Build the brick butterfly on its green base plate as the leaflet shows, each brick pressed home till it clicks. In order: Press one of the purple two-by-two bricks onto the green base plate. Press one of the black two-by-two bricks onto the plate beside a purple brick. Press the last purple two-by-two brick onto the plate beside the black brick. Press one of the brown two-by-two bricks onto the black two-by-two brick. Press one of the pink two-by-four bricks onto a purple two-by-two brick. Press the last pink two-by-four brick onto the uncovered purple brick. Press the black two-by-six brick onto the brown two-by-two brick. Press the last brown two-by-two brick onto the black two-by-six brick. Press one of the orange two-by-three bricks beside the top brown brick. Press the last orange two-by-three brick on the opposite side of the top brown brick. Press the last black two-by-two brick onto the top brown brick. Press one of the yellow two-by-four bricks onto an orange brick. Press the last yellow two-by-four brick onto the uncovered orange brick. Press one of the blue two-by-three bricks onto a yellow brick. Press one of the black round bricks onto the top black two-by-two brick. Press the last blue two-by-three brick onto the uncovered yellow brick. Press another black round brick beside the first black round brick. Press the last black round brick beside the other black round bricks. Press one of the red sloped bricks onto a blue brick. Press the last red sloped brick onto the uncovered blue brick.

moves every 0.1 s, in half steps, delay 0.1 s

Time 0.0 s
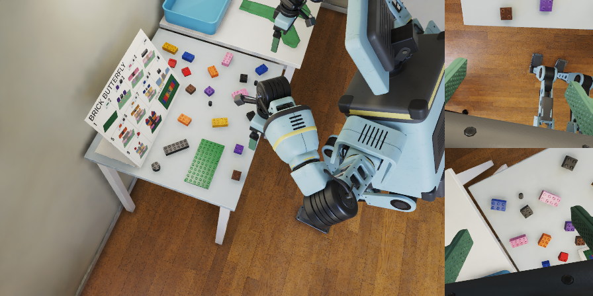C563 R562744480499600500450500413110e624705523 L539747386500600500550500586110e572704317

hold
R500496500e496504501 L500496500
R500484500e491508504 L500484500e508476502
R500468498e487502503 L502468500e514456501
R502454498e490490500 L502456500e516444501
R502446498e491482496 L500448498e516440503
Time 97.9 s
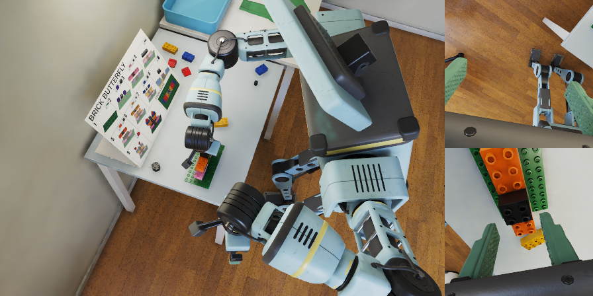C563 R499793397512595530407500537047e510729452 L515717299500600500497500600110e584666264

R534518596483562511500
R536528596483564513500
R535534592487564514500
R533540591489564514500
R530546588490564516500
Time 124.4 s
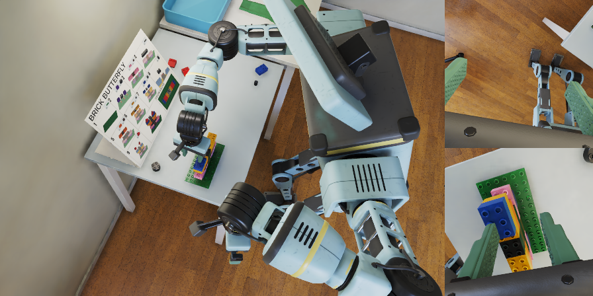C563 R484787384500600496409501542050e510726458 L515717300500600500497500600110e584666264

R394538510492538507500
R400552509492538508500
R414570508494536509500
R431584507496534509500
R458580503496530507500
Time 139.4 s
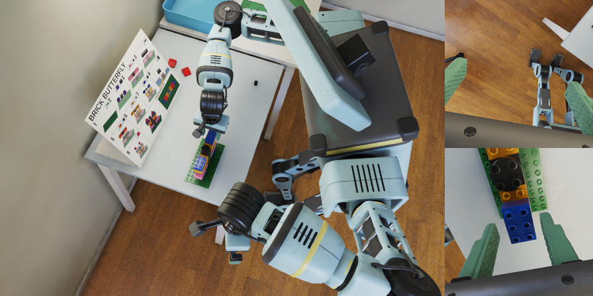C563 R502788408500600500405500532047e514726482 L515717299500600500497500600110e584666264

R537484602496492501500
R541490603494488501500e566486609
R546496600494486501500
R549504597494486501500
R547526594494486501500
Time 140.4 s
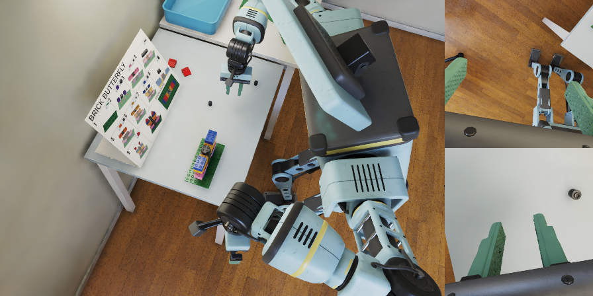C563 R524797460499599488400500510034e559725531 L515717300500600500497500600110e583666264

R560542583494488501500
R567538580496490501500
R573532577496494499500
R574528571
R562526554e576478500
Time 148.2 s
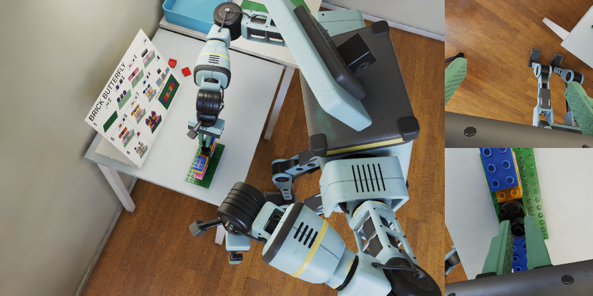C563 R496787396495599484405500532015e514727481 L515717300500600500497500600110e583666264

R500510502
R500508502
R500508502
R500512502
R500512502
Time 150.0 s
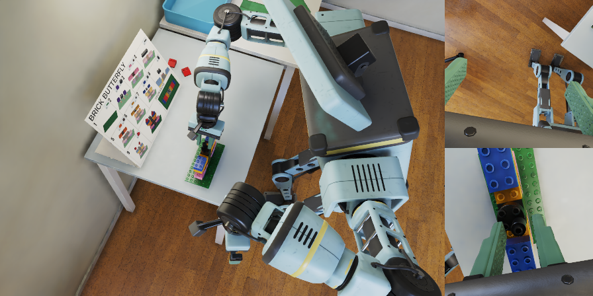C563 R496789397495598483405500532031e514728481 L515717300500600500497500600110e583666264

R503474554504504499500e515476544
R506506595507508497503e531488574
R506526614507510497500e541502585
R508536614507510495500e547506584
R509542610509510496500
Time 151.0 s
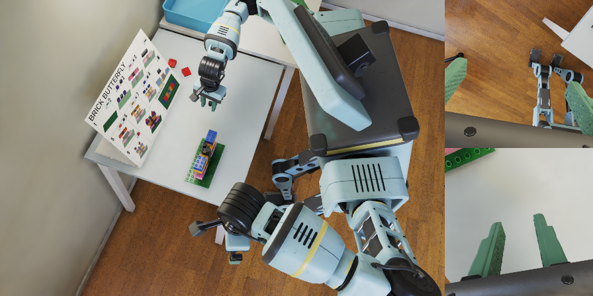C563 R499799444497600495411500545034e535727514 L515717300500600500497500600110e584666264

R505556571507508495500e528508522
R503550544505506497500
R502528519
R501510506
R500500500
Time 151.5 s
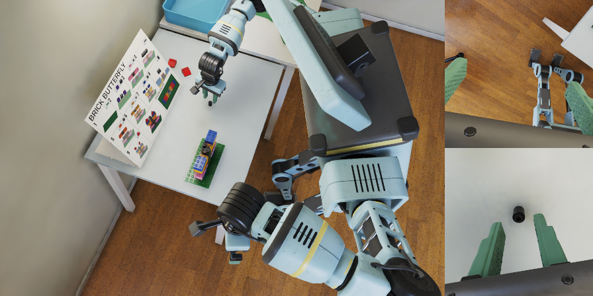C563 R500812461500600500414500551034e542730520 L515717300500600500497500600110e583666264

hold
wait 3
R500500498
hold
hold
R500500500
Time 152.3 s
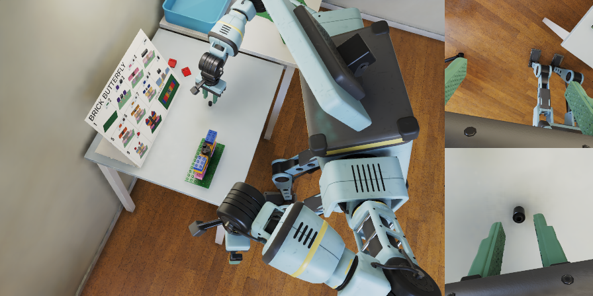C563 R500812461500600500414500551034e542730520 L515717300500600500497500600110e583666264

hold
R500504500
R500512500
R502522500
R502530500
R500530500
R500524500
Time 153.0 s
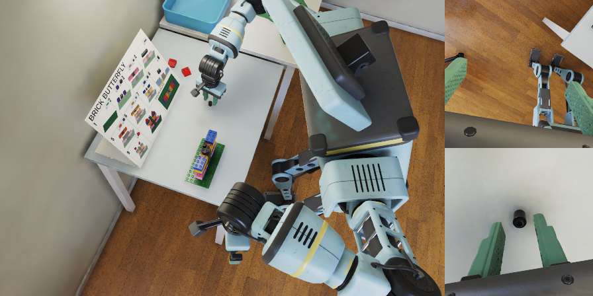C563 R501816461500600500414500551034e542732519 L515717300500600500497500600110e583666264

R500516500500500500467
hold
hold
hold
hold
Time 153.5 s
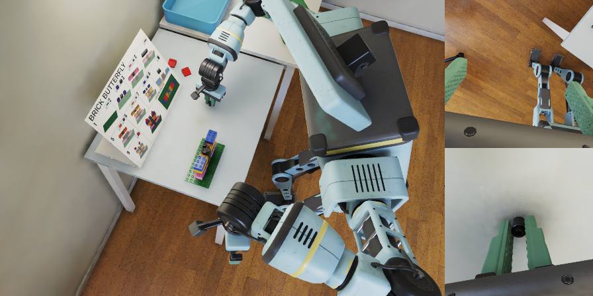C563 R501820461500600500414500551015e541734518 L515717300500600500497500600110e583666264

hold
R500486498
R499460496
R495440474500498500500
R494430441500494500500e466474476
R492430416500492500500
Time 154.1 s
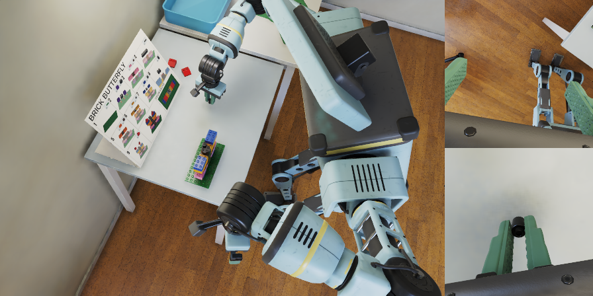C563 R500812458500600500414500550015e541732519 L515717300500600500497500600110e583666264

R492434406500492500500
R493438402500492500500
R491440402500492500500
R491442400500492500500e443476424
R492444398500492500500e446474419
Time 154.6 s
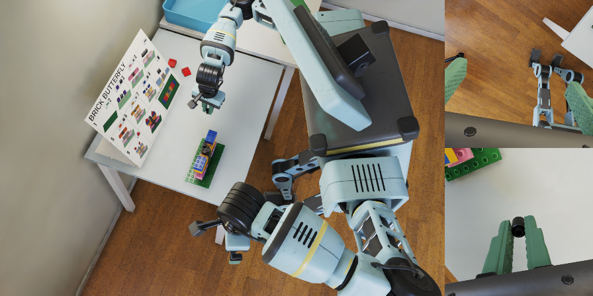C563 R498794433500600500410500544015e526726504 L515717300500600500497501600110e583666264

R492446398500490500500e451476414
R490450397500490500500e456480411
R490454395500492500500e463480408
R490460394498492500500e469482399
R492482412498494500500
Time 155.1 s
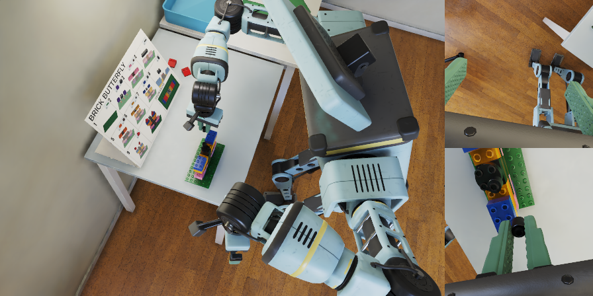C563 R496780405500600501407500536015e513720480 L515717300500600500497501600110e583666264

R497520448500496500500
R498534481500496502500
R499520496
hold
hold
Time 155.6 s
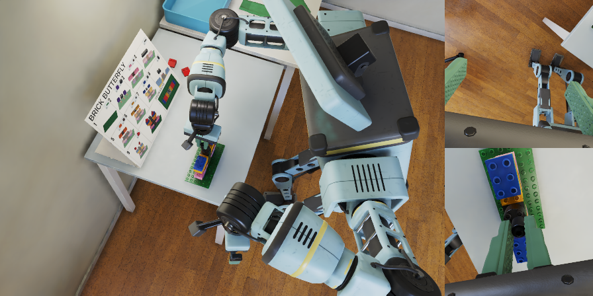C563 R495782392500600500405500532015e510721467 L515717300500600500497500600110e583666264

hold
R500508502
R500514502
R500518502
R502520502
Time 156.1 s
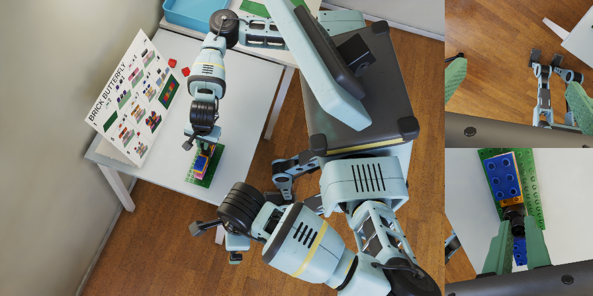C563 R495784392500600500405500532015e510722468 L515717300500600500497500600110e583666264

R502518502
R500516502
R500514500
R500512500
R500510500
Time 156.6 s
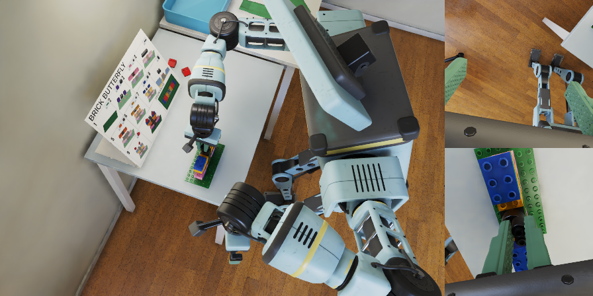C563 R495788393500600500405500532015e511725468 L515717300500600500497500600110e583666264

R500510500
R502512500
R502510502500500498500
R502510502
hold
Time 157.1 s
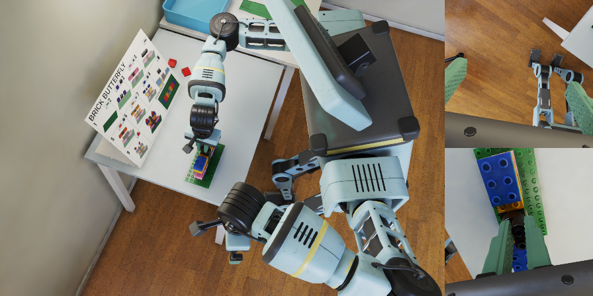C563 R495789393500600500405500532015e511726468 L515717300500600500497500600110e583666264

hold
R500506500
R500500500500500500500
hold
R500500500500500500516
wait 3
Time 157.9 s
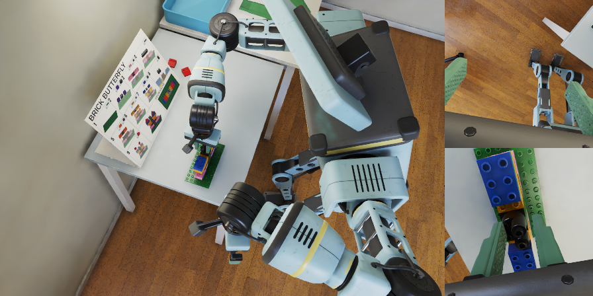C563 R495789393500600500405500532031e511726468 L515717300500600500497500600110e583666264

R500494500
R502474502
R501454515
R505464554498500502500
R508486594493500503519
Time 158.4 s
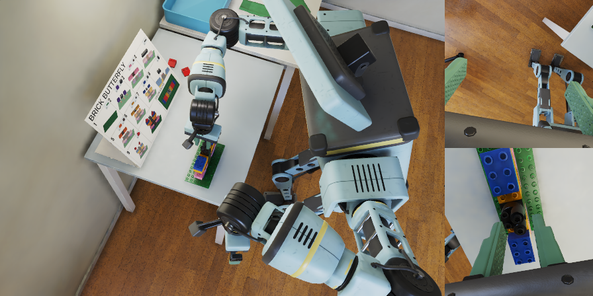C563 R495783395500600500405500532031e511723469 L515717299500600500497500600110e583666264

R508502614491500502500
R504510615491498502500
R496514614491498502500e560498611
R490516612491500502500
R486518612493500503500
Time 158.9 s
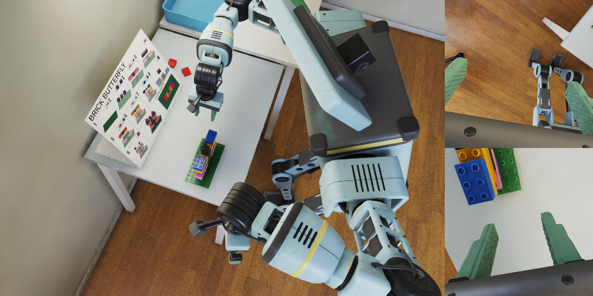C563 R496784426497600491405500531050e522723500 L515717300500600500497500600110e583666264

R482522611493500503500
R476522609491500502500
R472522611491498502500
R468524610493498503500
R462524606493500503500
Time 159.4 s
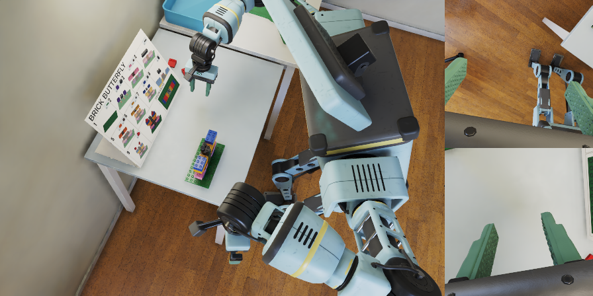C563 R490789453495599484405500530050e542725521 L515717300500600500497500600110e584666264

R457524603491500502500e532496521
R455526603491500502500e525498516
R451526602493500503500
R448530599493498503500
R443530594493498503500
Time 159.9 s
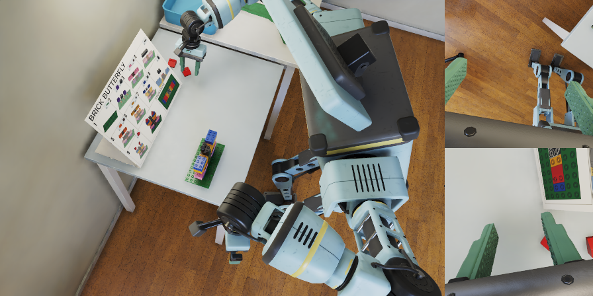C563 R477797485493597476405500530050e551726526 L515717300500600500497500600110e583666264

R440530589493500503500
R442530577493500503500
R449528567495500503500
R453530555495498503500
R460536541495498503500
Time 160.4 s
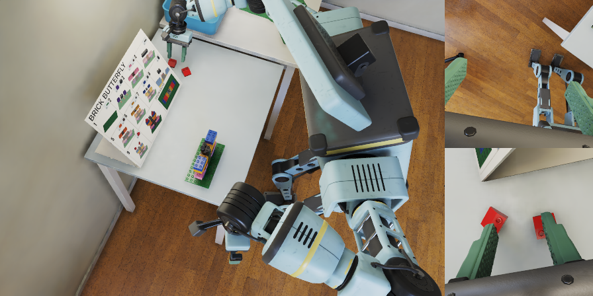C563 R462805506491595469404501530050e543732520 L515717300500600500497500600110e583666264

R474538527498500502500
R487522512
R495506503
hold
R500500500500500500500
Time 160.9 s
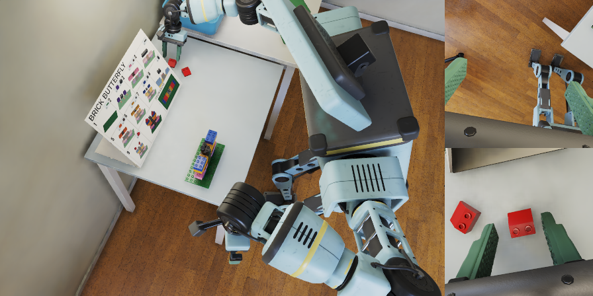C563 R457811511490594468404500529050e534737511 L515717300500600500497500600110e583666264

R500500500
hold
R500504498
R498516498
R498528498
R498534498
R500530500500500500468
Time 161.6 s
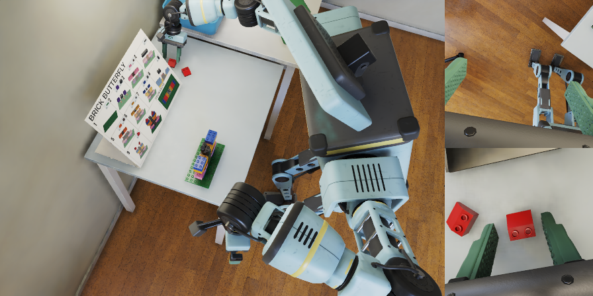C563 R457814511490594467404500529050e533739509 L515717300500600500497500600110e583666264

R500516500
hold
hold
R502494498
R505468495
